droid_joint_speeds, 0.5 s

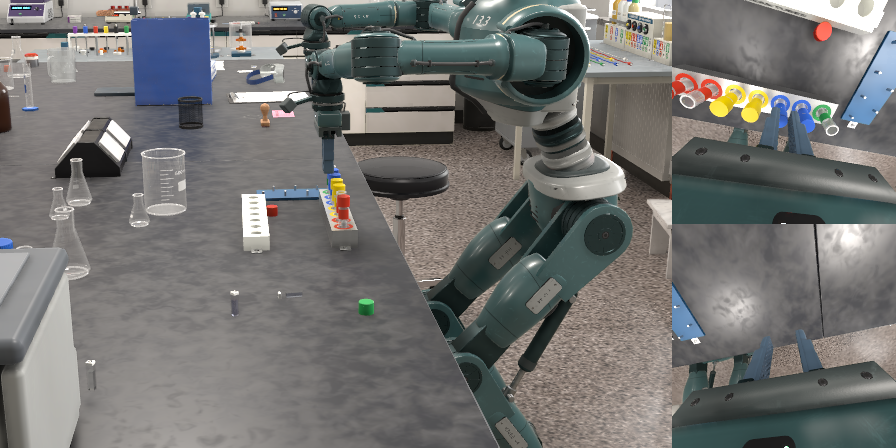R joints 101 83 -101 100 -89 90 -162, 400 -462 163, -1 0 -100, 0 -100 0, 33. L joints 92 13 -101 96 92 -80 82, 414 -11 112, -1 0 -100, 0 -100 0, 13. Torso joints 296. Base. Camera 601 2025 613, -10 -95 -29, -100 10 0

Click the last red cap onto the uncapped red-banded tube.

[0.00, 0.00, 0.00, 0.00, 0.00, 0.01, 0.00, 0.70, -0.26, -0.42, -0.03, -1.08, -0.02, 0.09, -0.64, 0.70, -0.002, 0.000, 0.000, 0.000]
